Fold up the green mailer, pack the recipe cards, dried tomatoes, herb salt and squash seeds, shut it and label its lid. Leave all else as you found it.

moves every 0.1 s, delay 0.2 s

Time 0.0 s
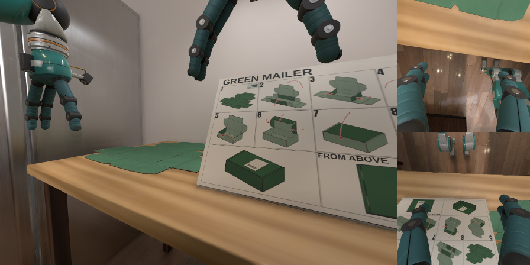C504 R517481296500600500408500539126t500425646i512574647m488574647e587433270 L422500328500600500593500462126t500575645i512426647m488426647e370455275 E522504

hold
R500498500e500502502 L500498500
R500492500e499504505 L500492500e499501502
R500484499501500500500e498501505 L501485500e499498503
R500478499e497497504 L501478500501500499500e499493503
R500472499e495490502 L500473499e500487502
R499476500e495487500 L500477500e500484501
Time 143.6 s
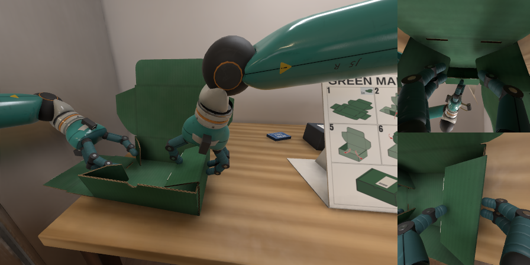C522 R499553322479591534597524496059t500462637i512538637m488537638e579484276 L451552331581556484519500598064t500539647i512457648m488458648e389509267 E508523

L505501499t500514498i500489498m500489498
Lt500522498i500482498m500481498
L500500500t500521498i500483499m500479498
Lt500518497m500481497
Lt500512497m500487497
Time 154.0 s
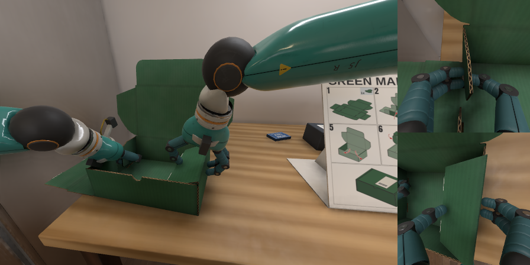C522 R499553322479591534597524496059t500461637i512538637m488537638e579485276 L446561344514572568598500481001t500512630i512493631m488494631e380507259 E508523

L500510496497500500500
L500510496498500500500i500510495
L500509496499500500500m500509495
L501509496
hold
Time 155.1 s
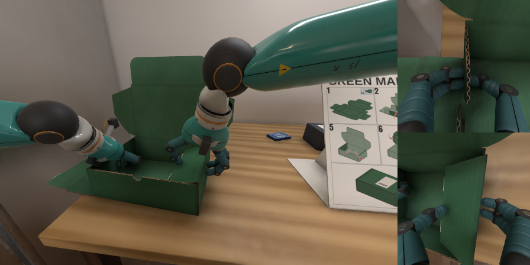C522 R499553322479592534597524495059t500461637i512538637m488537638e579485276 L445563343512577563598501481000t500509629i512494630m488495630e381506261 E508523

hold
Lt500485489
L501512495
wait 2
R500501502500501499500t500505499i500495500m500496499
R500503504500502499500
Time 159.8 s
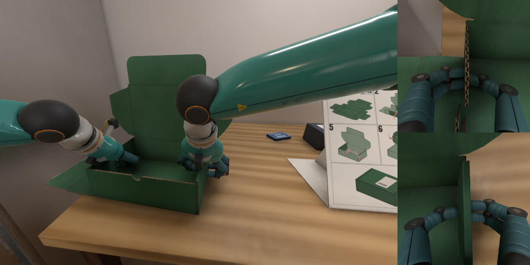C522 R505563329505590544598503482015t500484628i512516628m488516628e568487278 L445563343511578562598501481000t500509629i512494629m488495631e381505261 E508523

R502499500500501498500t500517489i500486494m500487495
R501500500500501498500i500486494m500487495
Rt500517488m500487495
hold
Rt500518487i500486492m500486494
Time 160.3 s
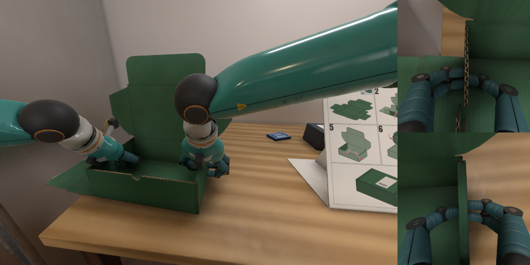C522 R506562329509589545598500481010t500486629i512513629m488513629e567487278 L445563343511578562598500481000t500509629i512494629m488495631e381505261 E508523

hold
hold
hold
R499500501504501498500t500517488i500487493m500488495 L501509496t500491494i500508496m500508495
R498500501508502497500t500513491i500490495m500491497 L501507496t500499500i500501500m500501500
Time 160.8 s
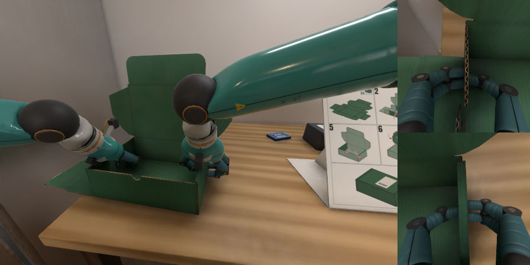C522 R506562329509589544598500481008t500486630i512512630m488512630e567486278 L445563343511578562598500481000t500509629i512494629m488495631e381505262 E508523

R497500501511501497500t500509494i500493497m500495499 L501504496t500501500i500499500m500499500
R497501501512500497500t500507496i500495498m500496500 L500501496t500503500i500498500m500497500
R498504500508500498500t500506496i500496498m500497500 L500499497t500504499i500497499m500496499
R499506499t500505496m500498500 L500497499t500507499i500493500m500490500
R500505499t500504497i500496497 L500498500t500515501i500483500m500483500
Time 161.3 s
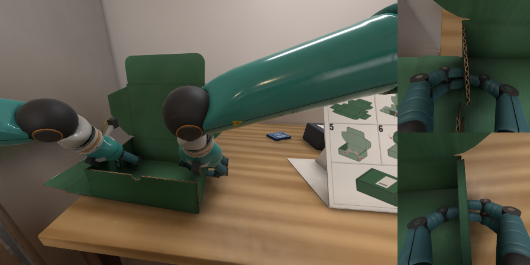C523 R505562329514581556598498479007t500488630i512512631m488512630e565487278 L445563342512578561598500481002t500511630i512492630m488494631e380505261 E508523

Lt500513500i500484501m500483500
Rt500503497m500498500 Lt500509500m500488500
R500504499i500497498
hold
Rt500504498 L500501500
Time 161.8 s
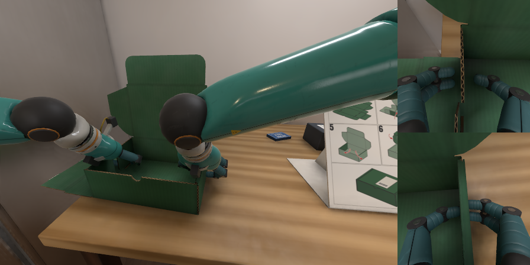C523 R505562329514580558598498479008t500487630i512512631m488512630e564488278 L445562342512577562598500481033t500526629i512476630m488476631e380505261 E508523

Rt500503498
R500505499m500498500
R500508499
R500511499
R500513498
R500516498502500500500m500497498
R501517498503500500500
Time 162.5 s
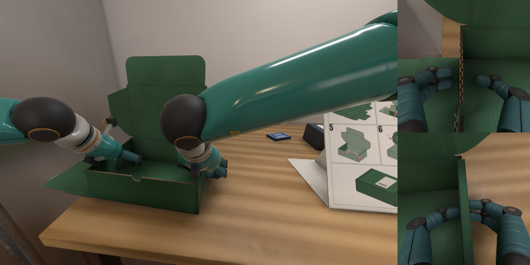C522 R505563330514580558598498479009t500487629i512512630m488513631e564488278 L445562342512577562598500481036t500527629i512474631m488474631e380505261 E508523

R501518498505499499500i500497499
R501519498507499498500
R501518498508499498500
hold
R501518498508499499500
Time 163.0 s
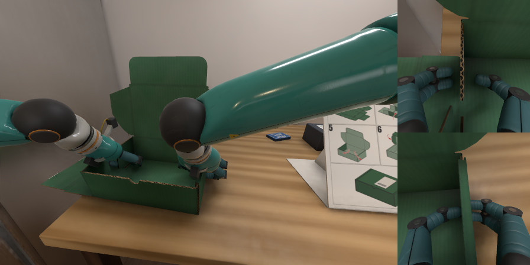C522 R505563330515580559598498478008t500488628i512513630m488513630e563489278 L445562342512578562598500481036t500527629i512474631m488474631e380505261 E508523

hold
hold
hold
hold
hold
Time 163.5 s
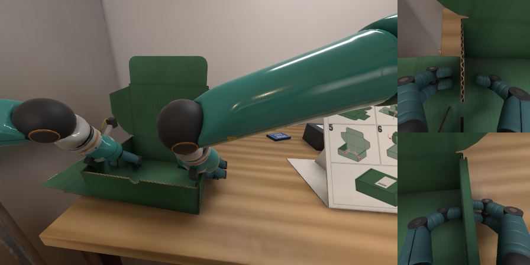C522 R505563330515579560597498478008t500489628i512514631m488515631e563489278 L445562342512578562598500481036t500527629i512474631m488474630e380505261 E508523

hold
hold
R502513498
R503509498504497501500t500499501i500496499m500496499
R504501497496496503500t500496501i500499499m500499499
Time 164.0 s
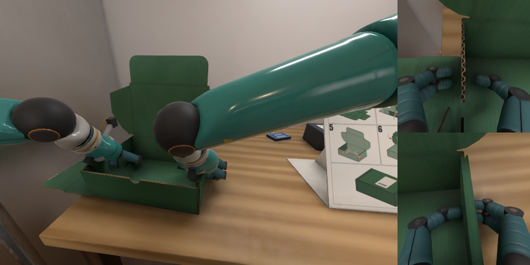C522 R505564330517578560597497477008t500489627i512515631m488515631e562490278 L445562342512578562598500481036t500527629i512474631m488474630e380505261 E508523

R505493497488495506500t500499501
R503491500492496505500t500502500i500498499m500497499
Rt500505499i500497499m500497499
R499501499501499501500
Rt500503498
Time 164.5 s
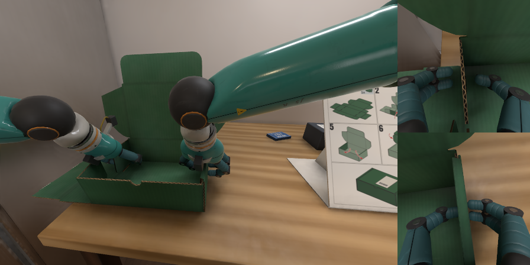C523 R506561329511586549598499481010t500487629i512513630m488515631e566486278 L445561342512577562598500481036t500527629i512474631m488474631e380505261 E508523

Ri500498499
R500502499m500497499 L500502499499500500500
Rt500502499
hold
R500502499499500500500t500503499
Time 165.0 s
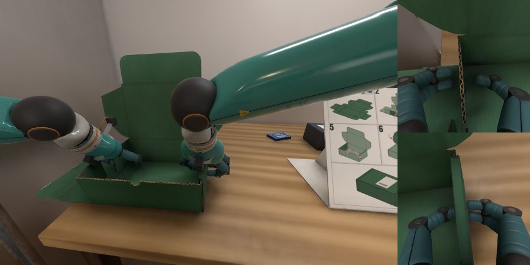C523 R506561328510586551598500481006t500489628i512512630m488513631e567486278 L445561342512578562598500481036t500527629i512474631m488474631e380505261 E508523

hold
R499502500500498500500t500503498i500498500 L500502500
R498503501500495500500
R498503501503494500500
R499503501508497499500
R500505500509499499500
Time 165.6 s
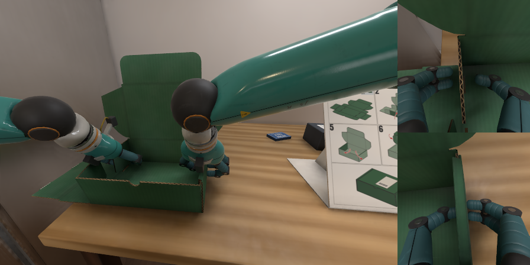C523 R505562329508586551599499485006t500490628i512512630m488513631e568486278 L445562342512578562598500481036t500527629i512474631m488474631e380505261 E508523

R500506499
R500506499
hold
hold
hold
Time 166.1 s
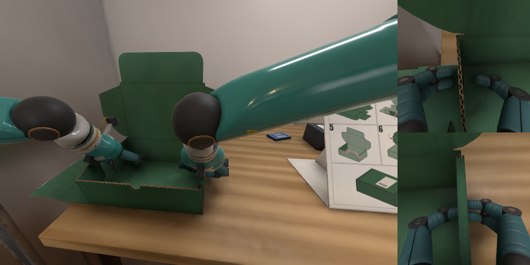C522 R505563329507581558599500488006t500489628i512512631m488513631e568487278 L445562342512578562598500481036t500527629i512474631m488474631e380505261 E508523

hold
R500505498
R500508498
R500511498
R500513498
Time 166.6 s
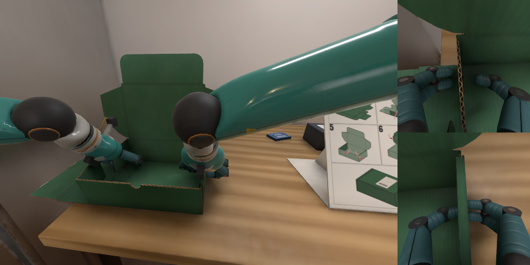C523 R505563329507582557599500488006t500489628i512512631m488513631e568488278 L445562342512578562598500481036t500527629i512474631m488474631e380505261 E508523

R500515497504500499500t500503499i500497498m500497498
R500516497506500499500
R500517497507500498500
R500518497508500498500
R501518497509500498500
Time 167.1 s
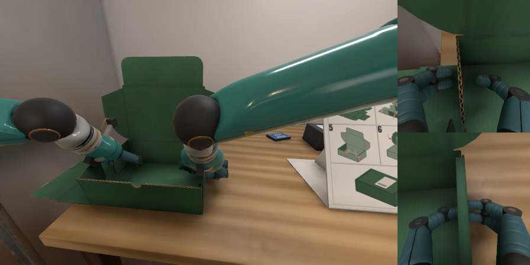C522 R505564330506582557599501488006t500490628i512513630m488513630e568488278 L445562342512578562598500481036t500527629i512474631m488474631e380505261 E508523

R501518497510500498500
R501518497510500497500
R501518496510500497500
R501517496
hold
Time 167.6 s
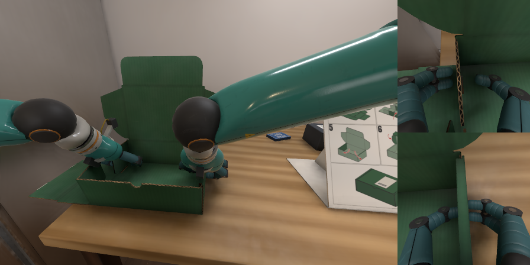C522 R505564330506581559599501488006t500490629i512513630m488513630e568489278 L445563342512578561598500481036t500527629i512474631m488474631e380505261 E508523

hold
hold
hold
hold
hold
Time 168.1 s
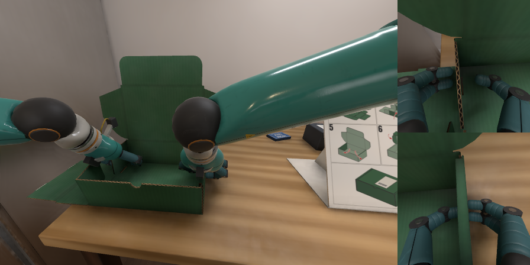C522 R504564330506580559599501488006t500490629i512513630m488513630e568489278 L445562342512578562598500481036t500527629i512474631m488474631e380505261 E508523

R501510496t500505497i500494498m500494498 L499492496t500503500i500497500m500497500
R502504495t500508495i500492496m500491497 L498484491
R503503496t500509494i500491496m500491496 L499479488
R506503498509501498500t500510494 L501477486499500500500
R510505497m500492496 L504479484496499500500
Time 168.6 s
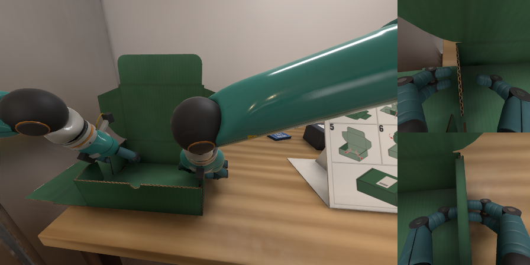C523 R505563329507579561599500489005t500490629i512511630m488512630e568488278 L445557339512578562598500481041t500529629i512472631m488472631e378503260 E508523

R514507496505501499500 L507481483492498501500
R519508495504501499500t500510493i500491495 L510483482489497502500
R523507494 L512484481486496502500
R527507494505501499500 L515486479484496502500
R529506494i500488493m500494497 L518488478483496503500
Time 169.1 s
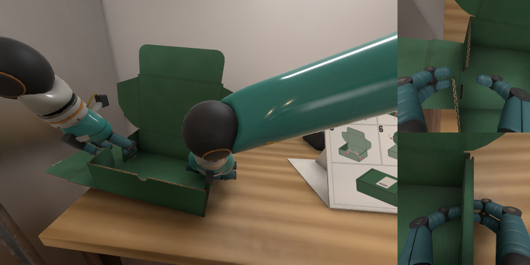C522 R511562327508577563599500486005t500490630i512513632m488510630e572488277 L448546329509585552599500484042t500530629i512471631m488471631e377496262 E508523

R531506493 L521495477482498503500
R532506493503501499500 L524504477481500502500
R532506493 L526516482485501502500
R532506493503501498500 L529523489490501502500
R532506493 L532525493493502501500
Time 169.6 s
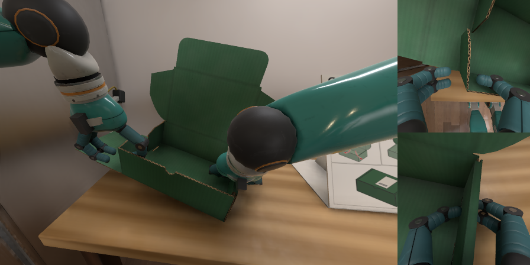C522 R525562324509577564599502484006t500489630i512515632m488510630e585487274 L459544316503597523599500488042t500530629i512471631m488471631e387495273 E508523

R531506493503501498500e521497490 L536522494495502500500
R528506494 L541515493496501500500
R525506495503501498500i500487492m500496498 L544507492497501501500
R521506496 L544502492
R517505497 L540499493499501500500
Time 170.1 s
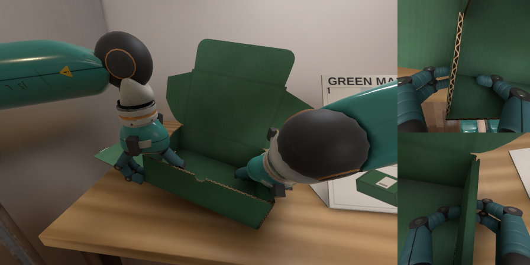C522 R540562320511577563598501482006t500489630i512514632m488510630e597484269 L478554312502599512599500486043t500530629i512469631m488471631e405504281 E508523

R513505498 L530490496498501499500i500504499
R509505499504501499500 L519482500498500500500i500504499
L508478502498500500500m500503499
L501477503498500500500e501482508
L497479505i500502499m500504498e496477508
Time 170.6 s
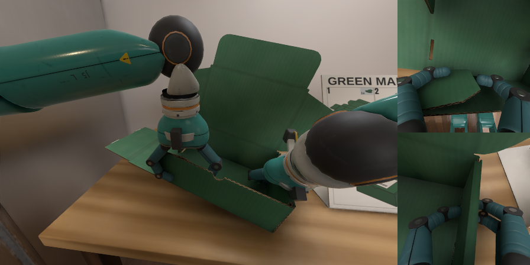C522 R546563318510577563598502481006t500489630i512515632m488509630e603482265 L494549310501600508599500485044t500530629i512470631m488468632e421504287 E508523

R501505500 L497484505499500500500m500504498e497483506
L498490503
Ri500485491m500498500 Li500499500
Lm500503499
R502505500502500496500 Lt500498500i500498501
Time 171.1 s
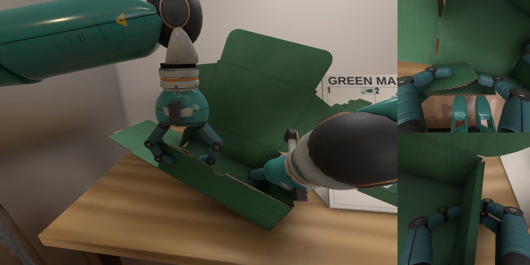C523 R545562319510576564598503481007t500488630i512515632m488509630e603483265 L493541311502600506599499485043t500532630i512473630m488471631e421496291 E508523

hold
L499500500t500497499i500498501
L498503501i500497500
L497506501t500497499
L496509502t500497499i500497500m500502499
L495513502
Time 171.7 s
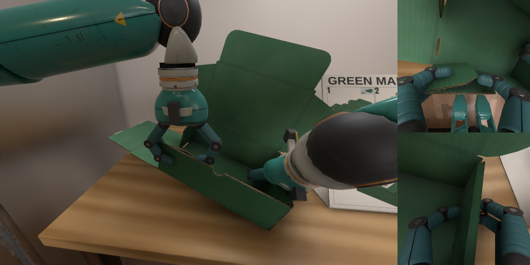C522 R545563319510576564598503481007t500488630i512515632m488509630e603483265 L493541311502600506599499484042t500531630i512472631m488471631e421496290 E508523

L495516502
L495517502
R504504499 L496516501
L497516500t500498500i500498501
L498513499
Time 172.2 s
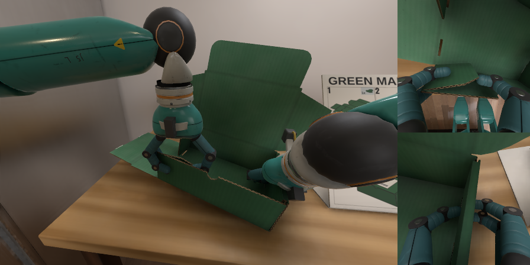C522 R545563319512576564598501480006t500488630i512514632m488509630e602483265 L491548312501600506599500484042t500530629i512471630m488471630e419499289 E508523

L499511496t500499500
L500508493m500501500
L501506489
L502503484t500501500
L502501481i500499500m500500501
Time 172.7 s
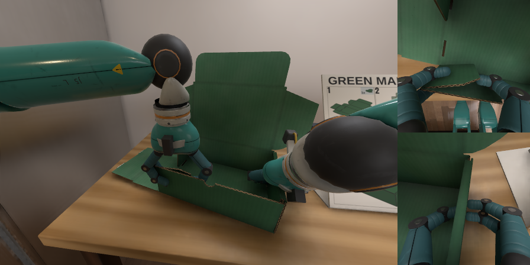C523 R546563319512575565598501481006t500488630i512513631m488510630e602483265 L489555310501600506599500485040t500528629i512471631m488472630e417502287 E508523

L504500480t500502500
Rt500512492i500490494 L505500480i500501499m500499500
Ri500492494 L505500481t500502501i500502499
Ri500493495 L505500483
L505501487i500502500m500499500
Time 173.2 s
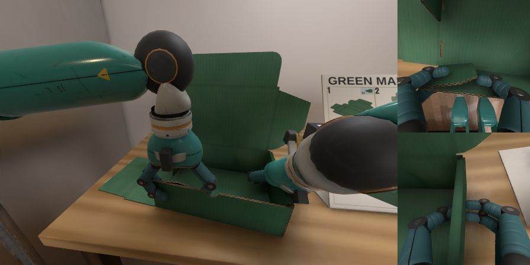C522 R545563318509576565599502484005t500487630i512509630m488509630e604483264 L491556302501600507599500486041t500529629i512469631m488472631e417504286 E508523

Ri500494496 Lt500503501i500503500
Rt500514491
Lt500504501i500503499
hold
Ri500494497 Lt500505501
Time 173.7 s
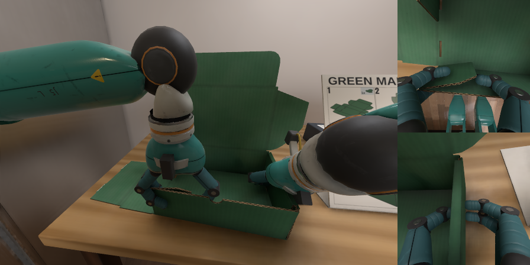C522 R545563317507576565599503485005t500487630i512509629m488509630e605482264 L491556299501600507599500489040t500528629i512470631m488471631e417505286 E508523

hold
Lt500506501
Rt500516489i500493496m500496498 L503500494499504500500
Rt500521484i500489493m500491495 L504500497499499500500
Rt500521483 L504501501500494500500t500506501
L504500504500491501500
Rt500521484 L501500506500491501500m500501500
L496500506500494500500t500495499i500504499m500504499
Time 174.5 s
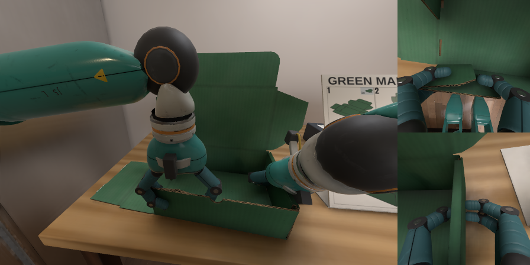C522 R545563317507576564599503485004t500488630i512509629m488509630e605482264 L492556299501600506600499495044t500533630i512472630m488471631e418506286 E508523

Rm500491494 L489501504t500489497i500507498m500508497
L484501504t500488496i500506498m500508497
Rt500516488i500491495m500493496 L482501504i500505499m500507498
R506500502t500506497i500497499m500498499 L480500506t500493498i500502501m500503500
R509497502t500499500i500501500m500501500 L479497508t500493498i500499501m500501500
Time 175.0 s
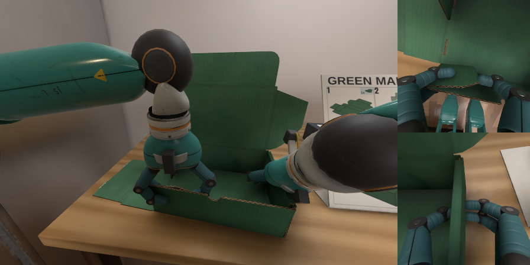C522 R544563318508576564599503485004t500488630i512509629m488508630e603483264 L489556302501600506600499503037t500531629i512478628m488476629e416505285 E508523

R511498503t500499500i500503501m500504501 L483492508t500493498i500496502m500499501
R512499502t500500499i500505501m500505501 L488485506t500492498m500498501
R510493495t500503497i500506500m500506500 L490479505t500492498i500494502m500497501
R508485488t500499497i500513500m500513500 L489476507500499501500
R505478482t500494496i500517501m500517500 L483477510500501499500t500491497e487489498
